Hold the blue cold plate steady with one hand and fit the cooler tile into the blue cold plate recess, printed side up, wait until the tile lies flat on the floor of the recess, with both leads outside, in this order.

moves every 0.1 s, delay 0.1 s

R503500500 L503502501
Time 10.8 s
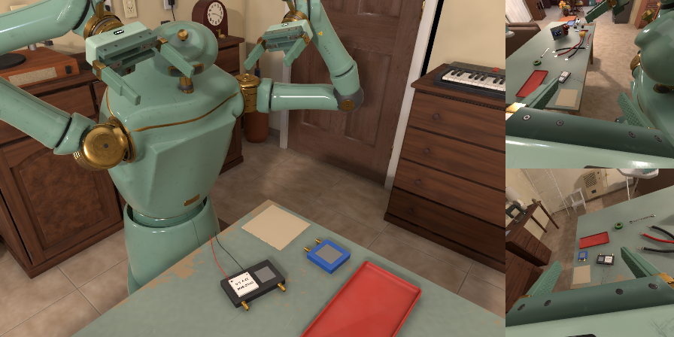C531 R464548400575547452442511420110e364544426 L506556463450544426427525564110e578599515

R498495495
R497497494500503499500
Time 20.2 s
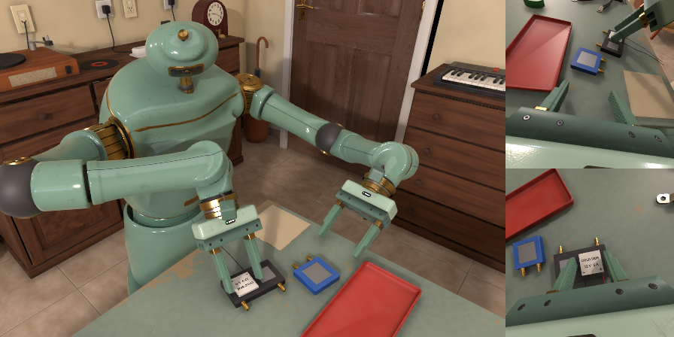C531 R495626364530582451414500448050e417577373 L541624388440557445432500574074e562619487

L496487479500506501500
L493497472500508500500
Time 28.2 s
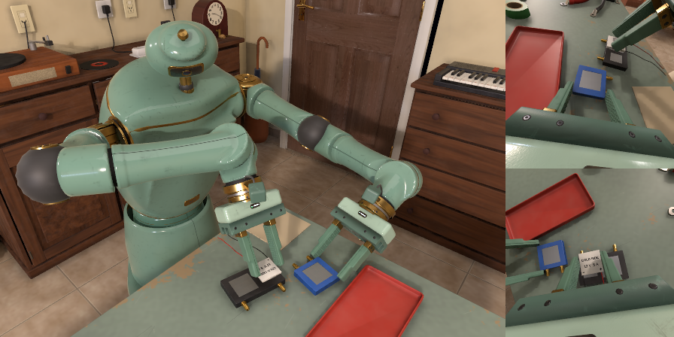C531 R510619367528584454416498446039e434573377 L534627375433557452442500581059e547606468

R543506506502497503500e512499504
R536509504
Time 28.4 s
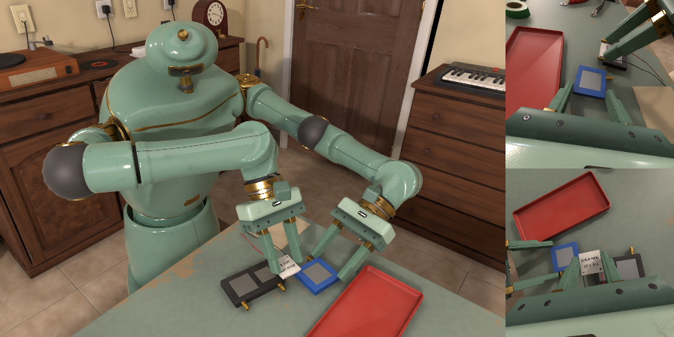C531 R519620368527586456417497444039e443573380 L534627375433557452442500581059e547606468

R527511502500499501500
R518510500
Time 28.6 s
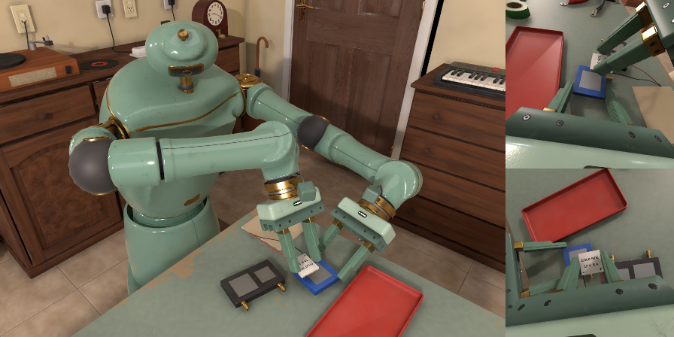C531 R525621370526586457418496443039e448574382 L534627375433557452442500582059e547606468

R512508500
R507505499
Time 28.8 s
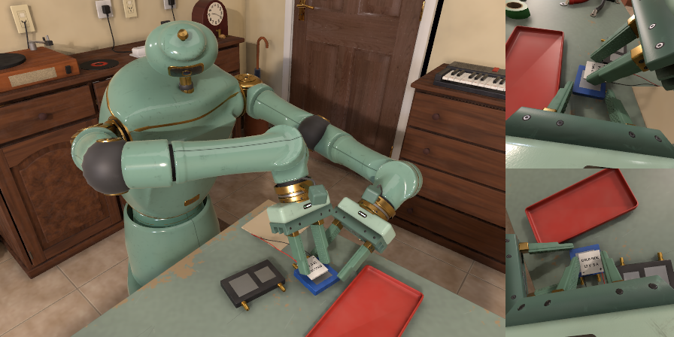C531 R528623370526586457418496443039e450575383 L534627375433557452442500582059e547606468

hold
hold
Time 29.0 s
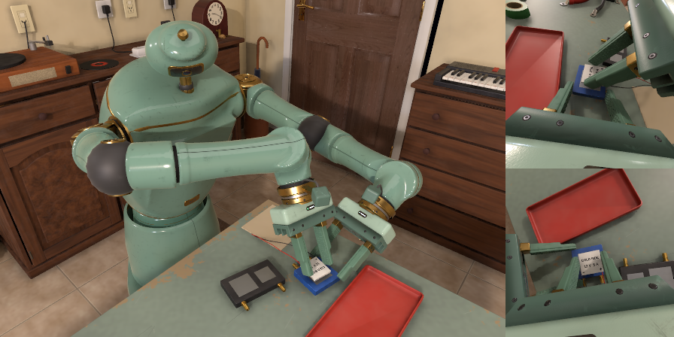C531 R529623370526586457418496443039e451576383 L534627375433557452442500582059e547606468

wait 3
R504502498
hold
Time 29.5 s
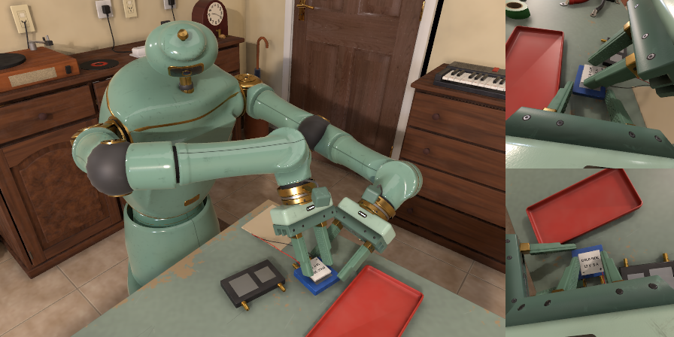C531 R529624370526586457418496443039e451576383 L534627375433557452442500582059e547606468

hold
hold
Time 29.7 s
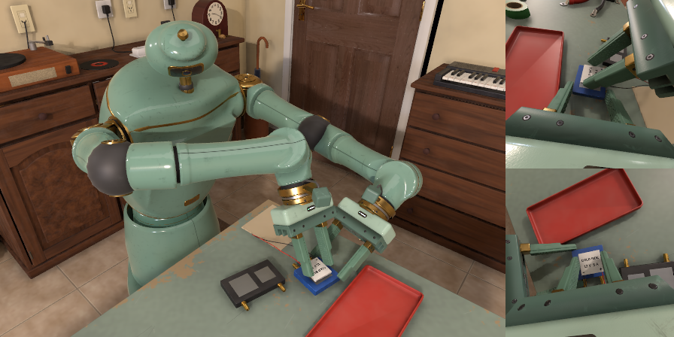C531 R529624370526586457418496443039e451576383 L534627375433557452442500582059e547606468

R503503499501499501500
R503504500
R504505500
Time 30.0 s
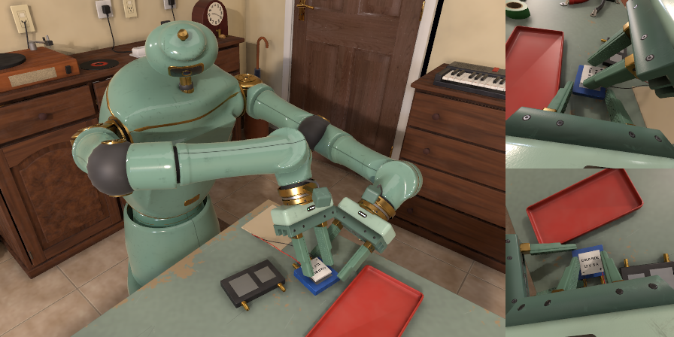C531 R529624370526587457418496442039e451576383 L534627375433557452442500582059e547606468

R504507499
R503507498
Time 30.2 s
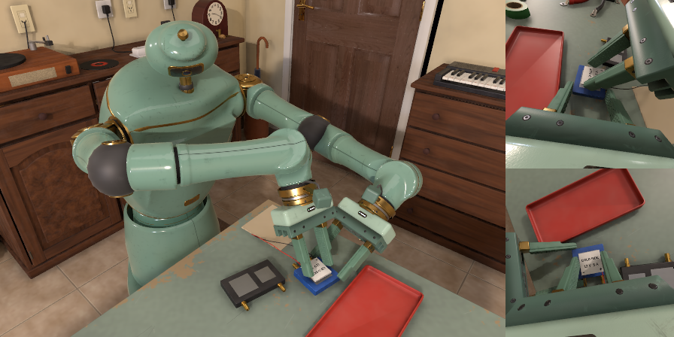C531 R529625371526587458418496442039e451577383 L534627375433557452442500582059e547606468

R503505498
R504503498
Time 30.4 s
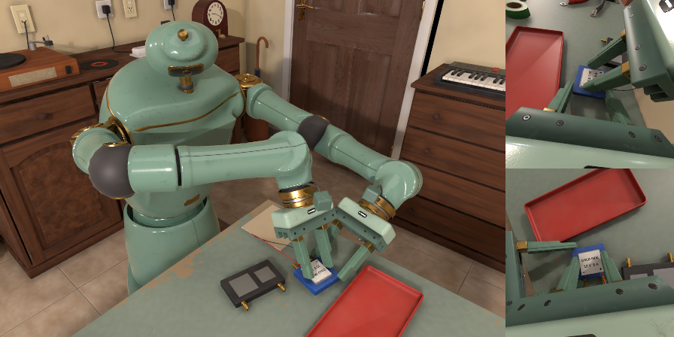C531 R529626370526587458418496442039e451577383 L534627375433557452442500582059e547606468

R506503498
R506502498
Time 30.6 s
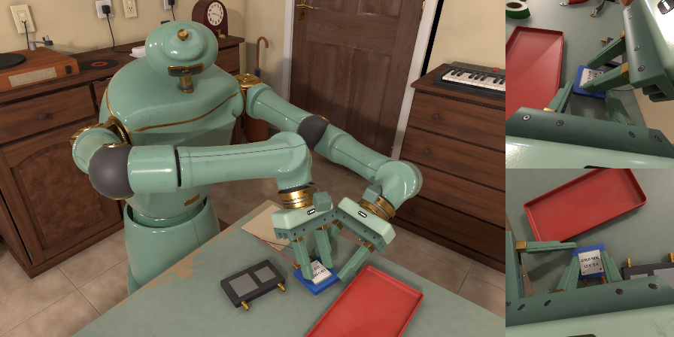C531 R529626370526587458418496442039e451577383 L534627375433557452442500582059e547606468

R505502498500500500500
R505502498499500497500
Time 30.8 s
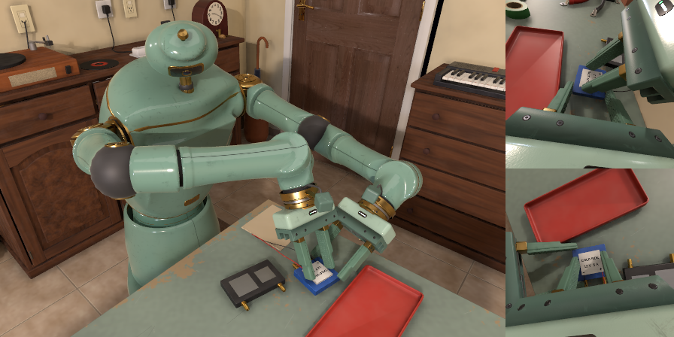C531 R530626370526587458418496443039e452577383 L534627375433557452442500581059e547606468

R504503498497500495500
R504503498497500495500
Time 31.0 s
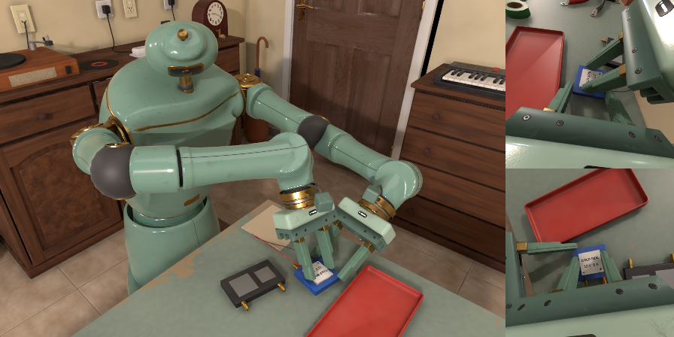C531 R530626370528586456418498443039e450578382 L534627375433557452442500581059e547606468

R503503499497500496500
hold
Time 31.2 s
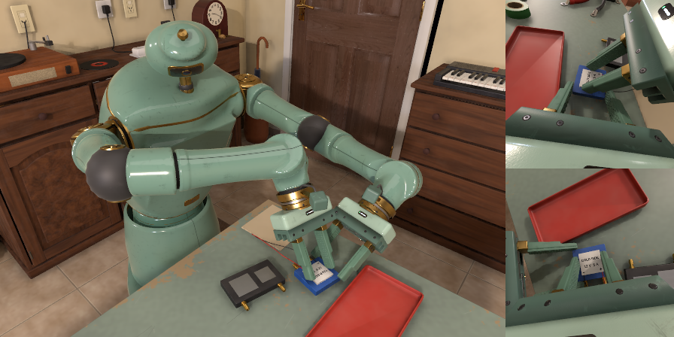C531 R530626370531583454418499443039e449578381 L534627375433557452442500581059e547606468

R502504499500500499500
hold
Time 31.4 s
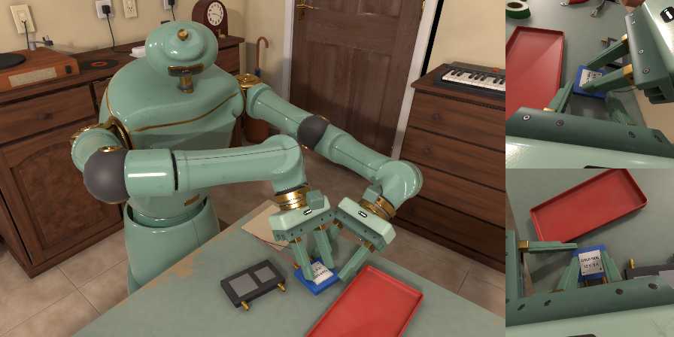C531 R530626370532582453418500443039e449578381 L534627375433557452442500581059e547606468

hold
hold
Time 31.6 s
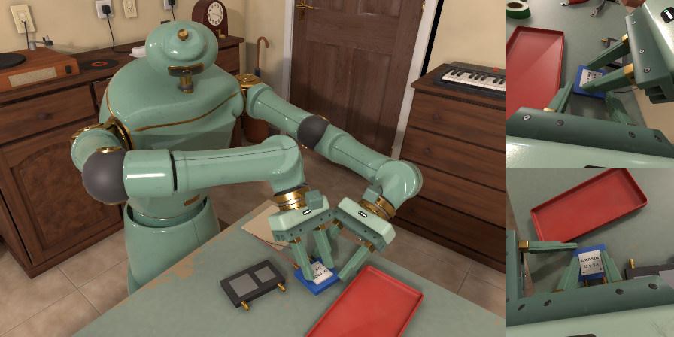C531 R530626370533582453418500443039e449578381 L534627375433557452442500581059e547606468

R503503498
hold
R503502498
R503502498500500500510
R503502498500500500507
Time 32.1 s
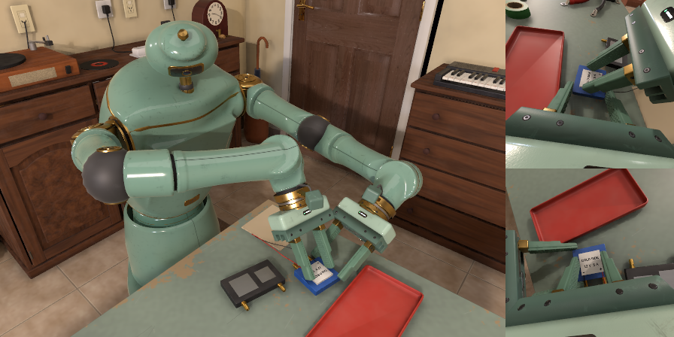C531 R530626370533582453418500443040e449578381 L534627375433557452442500581059e547606468

hold
hold
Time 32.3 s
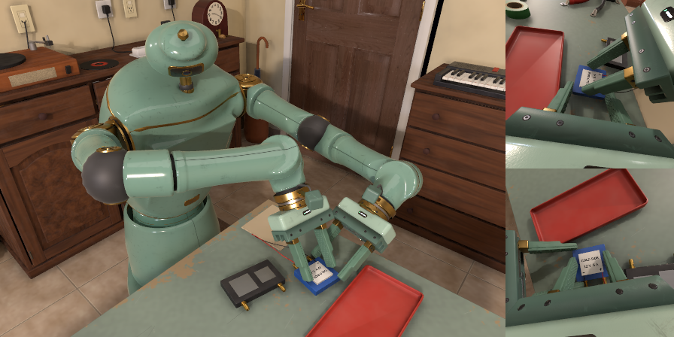C531 R530626370533582453418500443046e449578381 L534627375433557452442500581059e547606468

hold
R503499498
R502495499
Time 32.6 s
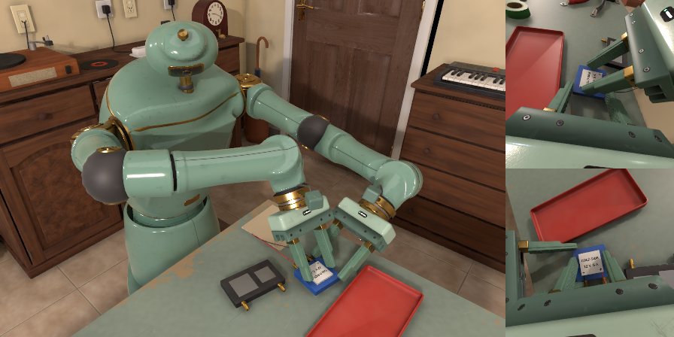C531 R530626370533582453418500443046e449578381 L534627375433557452442500581059e547606468

R499488499
R494482499
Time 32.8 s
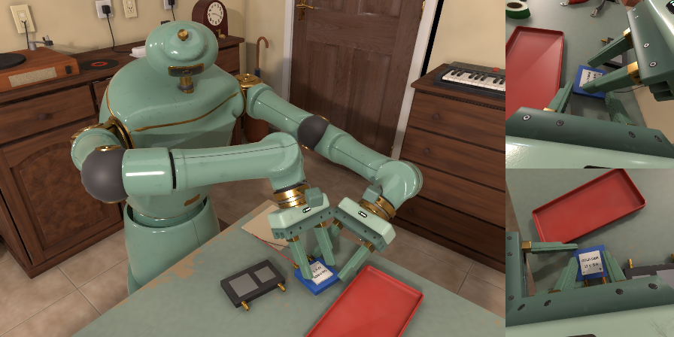C531 R529623370533582453418501443046e448576381 L534627375433557452442500581059e547606468

R485477500
R478474500500500501540
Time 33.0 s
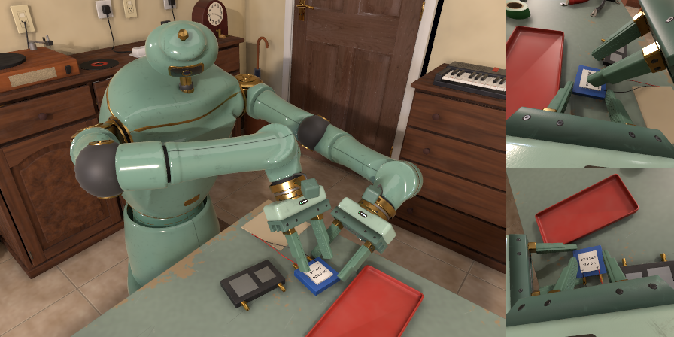C531 R525618371533582453418501443046e444573381 L534627375433557452442500582059e547606468

R475473500500500501540
R476474501500500501537
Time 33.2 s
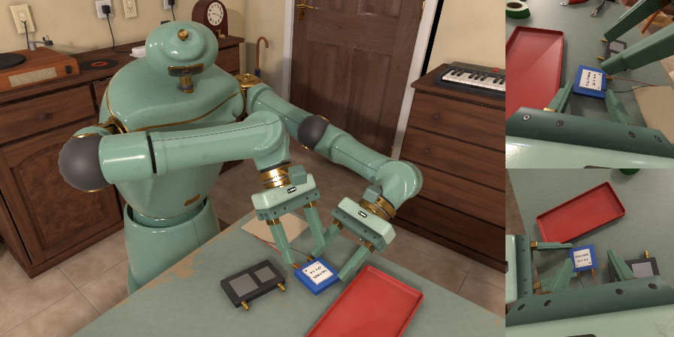C531 R519611371533582453418500443086e439569380 L534627375433557452442500582059e547606468

R480478501
R486485500
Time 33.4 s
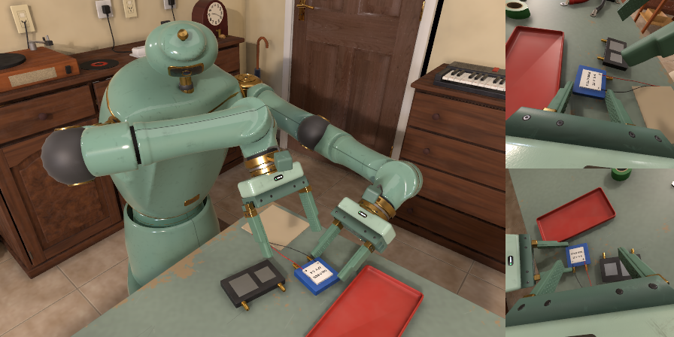C531 R514606371533582453418500443100e434566380 L534627375433557452442500581059e547606468

R494494499
R500499499
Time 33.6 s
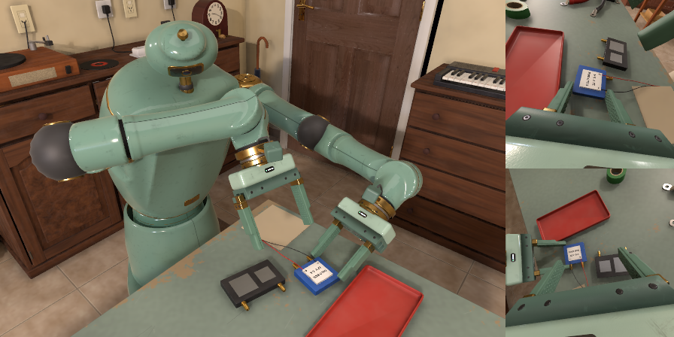C531 R512604372533582453418500443100e432565380 L534627375433557452442500581059e547606468

hold
hold
L504502497
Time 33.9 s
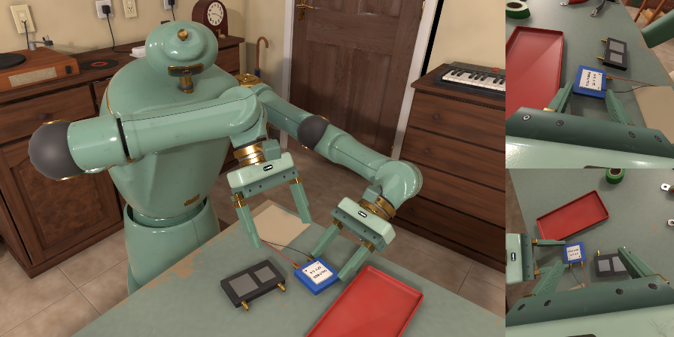C531 R512604372533582453418500443100e433565380 L534627375433557452442500582059e547606468

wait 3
L503502497500500500510
hold
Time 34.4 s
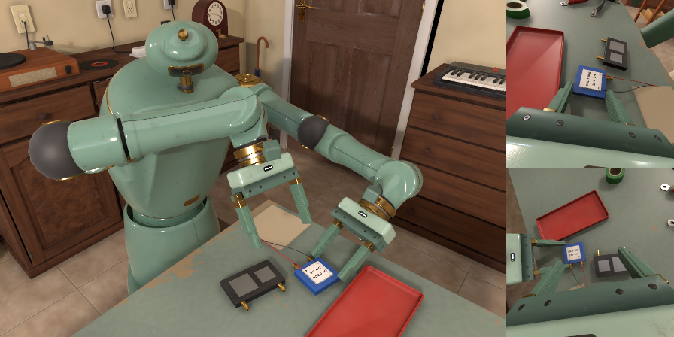C531 R512604372533582453418500443100e433565380 L534627375433557452442501582059e547606469

hold
hold
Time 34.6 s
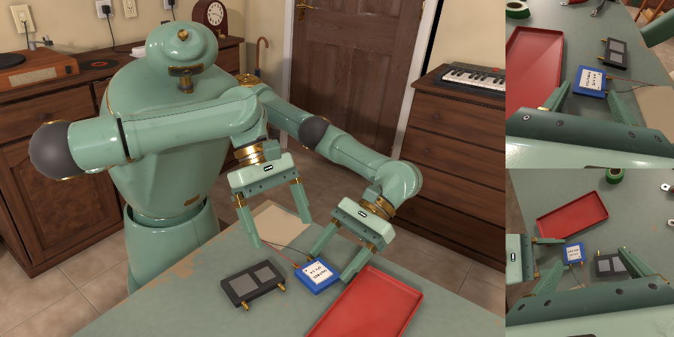C531 R512604372533582453418500443100e433565380 L534627375433557452442501581069e547606469

L504501497
L505499498
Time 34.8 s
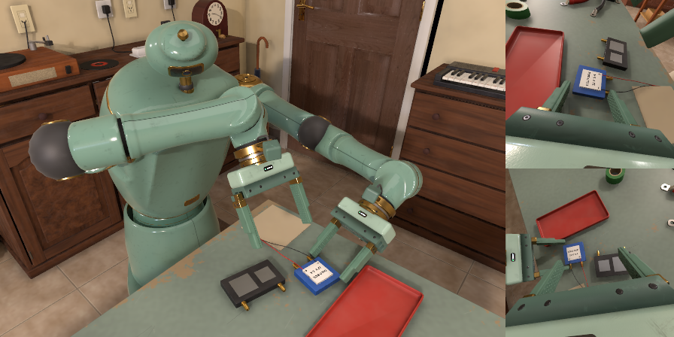C531 R512604372533582453418500443100e433565380 L534627375433557452442501581069e547606469

L508493500
L513485503
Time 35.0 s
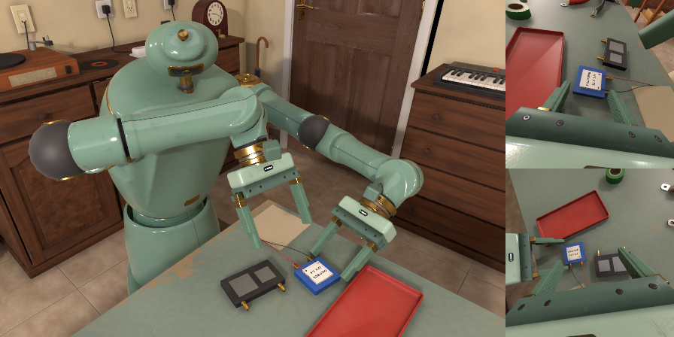C531 R512604372533582453418500443100e433565380 L535625376433557452442501581069e548605469

L520478508
L527471512
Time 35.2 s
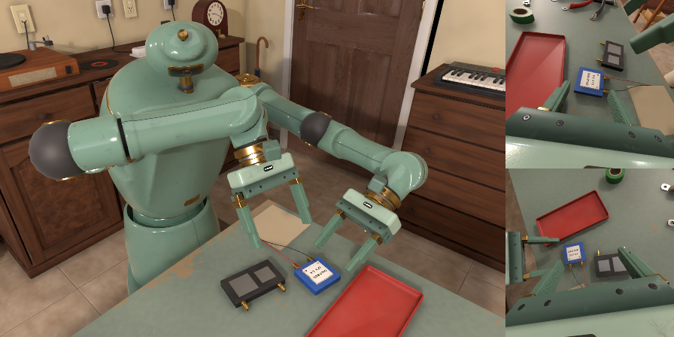C531 R512604372533582453418500443100e433565380 L538620378434557452442501581069e550602470

L529469513501500500530
L525473511
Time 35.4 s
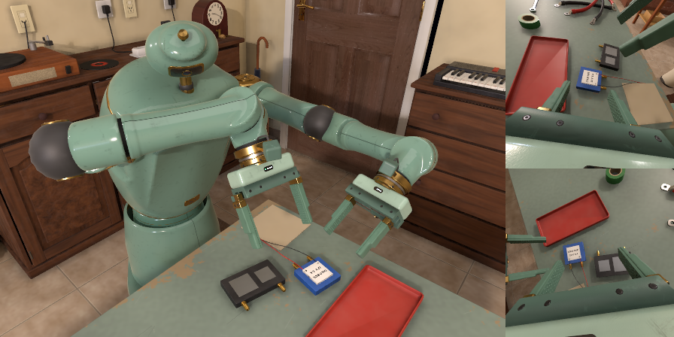C531 R512604372533582453418500443100e433565380 L544612382434557452442501581074e551597472

L518483506
hold
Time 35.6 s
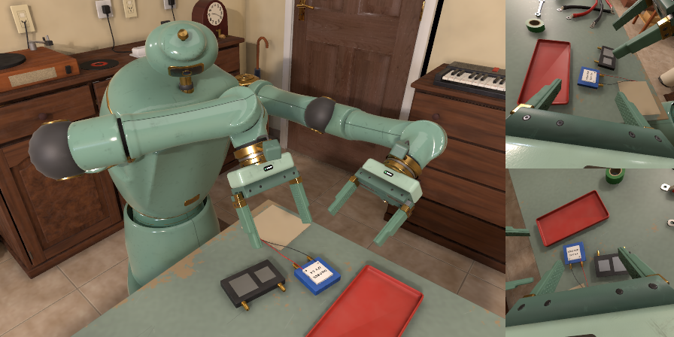C531 R512604372533582453418500443100e432565380 L547608384434557452442501581099e551593472

L506500496
hold
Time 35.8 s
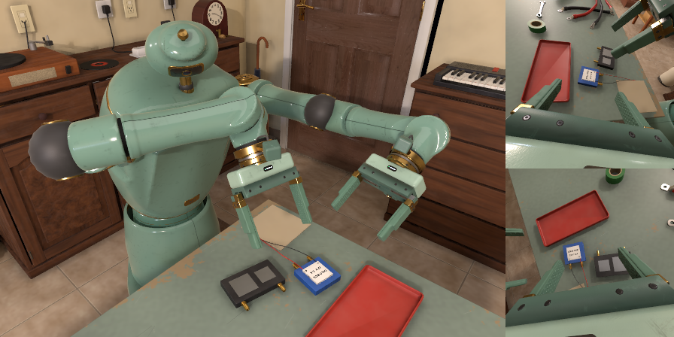C531 R512604372533582453418500443100e433565380 L547608385434558452442500581099e551593472

hold
hold
hold
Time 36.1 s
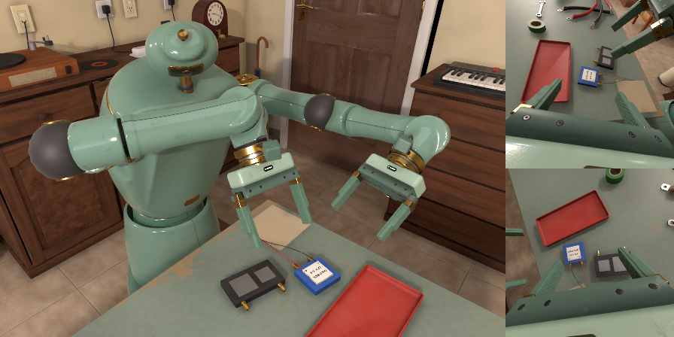C531 R512604372533582453418500443100e433565380 L547608385434558452442500581099e551593472

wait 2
L506501494
hold
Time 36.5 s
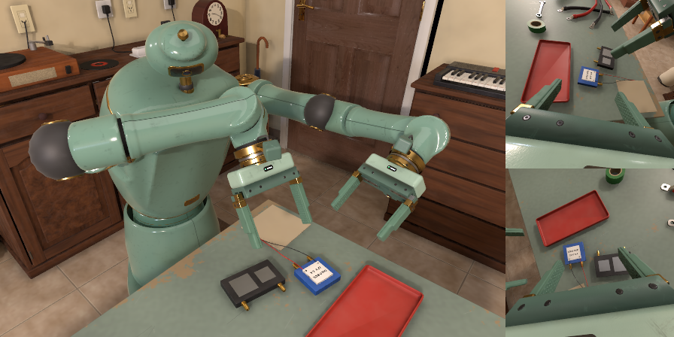C531 R512604372533582453418500443100e433565380 L547608384434557452442500581099e550592471

L506501495500500500500
L506502495
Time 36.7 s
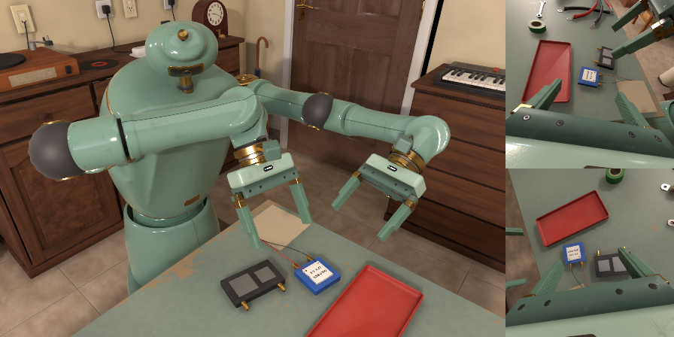C531 R512604372533582453418500443100e433565380 L547608384434558452442501581099e550592471

hold
hold
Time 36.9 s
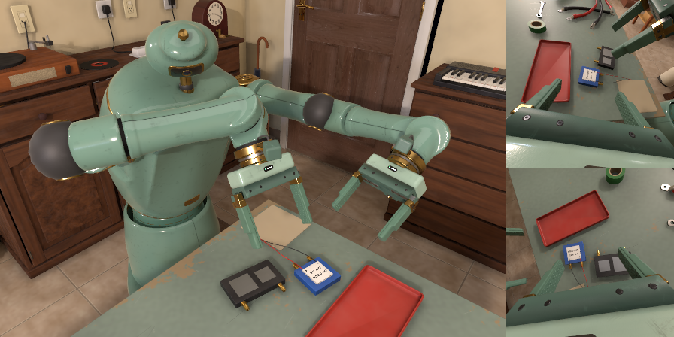C531 R512604372533582453418500443100e433565380 L547608384434557452442501581099e550592471

hold
hold
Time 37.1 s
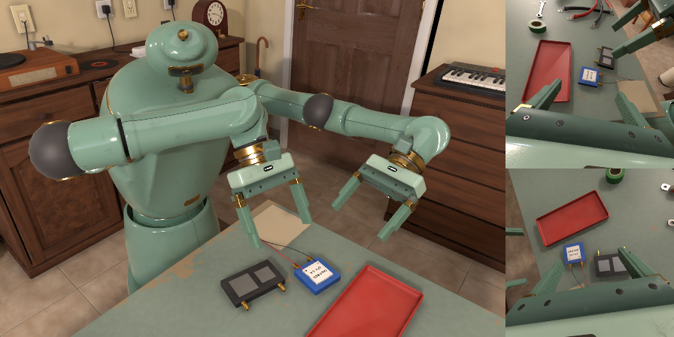C531 R512604372533582453418500443100e433565380 L547608384434557452442501581099e550592471

hold
hold
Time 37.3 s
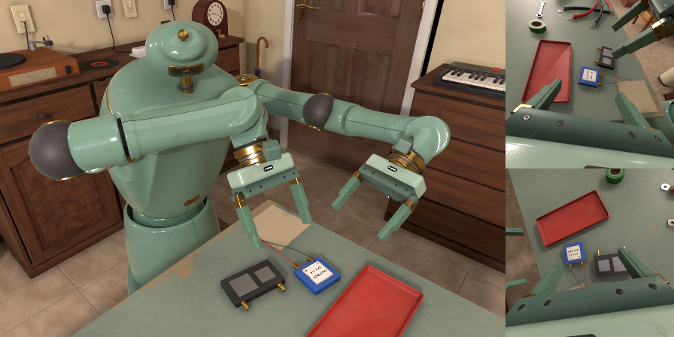C531 R512604372533582453418500443100e433565380 L547608384434557452442501581099e550592471

hold
hold
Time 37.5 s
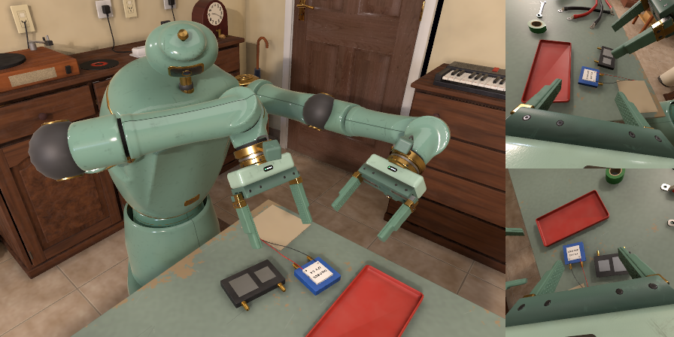C531 R512604372533582453418500443100e433565380 L547608384434557452442501581099e550592471

hold
hold
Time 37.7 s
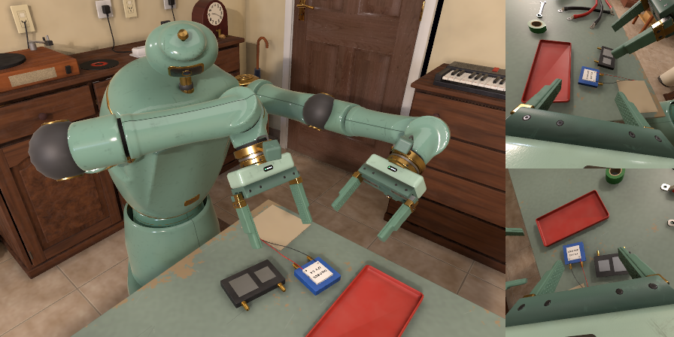C531 R512604372533582453418500443100e433565380 L547608384434557452442501581099e550592471

hold
hold
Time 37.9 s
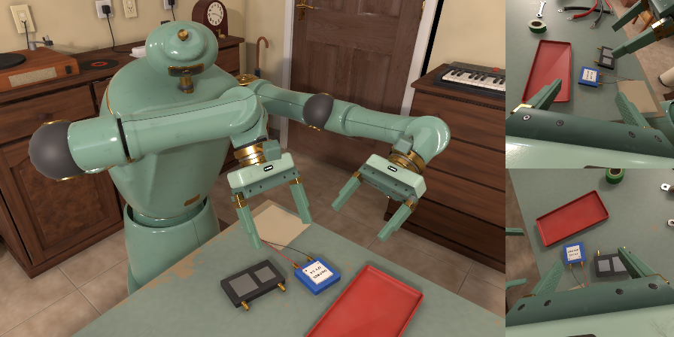C531 R512604372533582453418500443100e433565380 L547608384434557452442501581099e550592471

hold
hold
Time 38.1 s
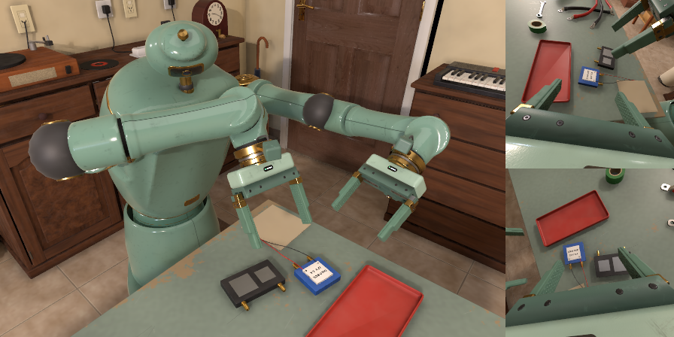C531 R512604372533582453418500443100e433565380 L547608384434557452442501581099e550592471

done
